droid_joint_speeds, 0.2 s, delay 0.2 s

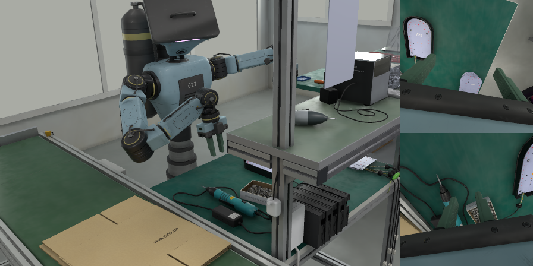R joints 60 35 -52 121 69 -112 72, 399 -143 135, 15 6 -99, 1 100 6, 33. L joints 103 59 -80 112 -76 106 -124, 388 281 261, 0 0 -100, 0 100 0, 110. Torso joints 189. Camera 1455 -1143 772, -70 61 -36, 67 74 -5

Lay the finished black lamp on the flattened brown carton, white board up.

[0.61, -0.56, -0.79, -0.77, 0.34, 0.43, 0.19, 0.70, 0.02, 0.07, 0.01, -0.02, 0.00, 0.04, -0.08, 0.00, -0.010]
